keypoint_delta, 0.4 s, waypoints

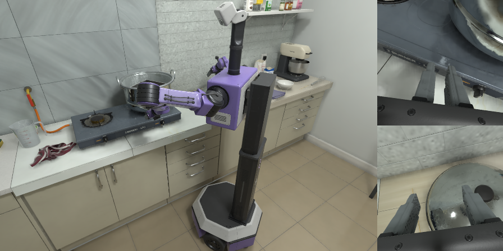R 199 567 1818, -34 67 66, 88 -1 47, 70. L -269 641 1185, -54 60 58, 72 -3 70, 20. Base. Camera 779, -1 52 86, 100 1 0

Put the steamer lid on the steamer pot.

R576569547511491524520493504 L499500501 B500500500
